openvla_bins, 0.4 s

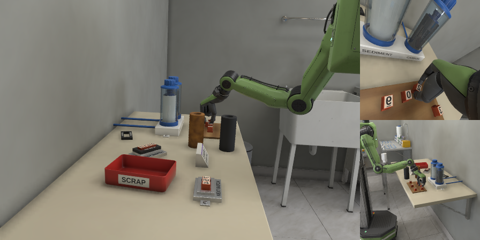R 127 7 1400, 3 95 30, -67 -20 72, 10, tips 15 29 124, 15 66 125, 7 44 74, -10 41 66. Base. Camera 376, 4 -97 -24

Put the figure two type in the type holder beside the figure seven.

128 128 128 128 128 128 0 129 138 125 129 118 125 128 128 125 128 128 126 128 128 128
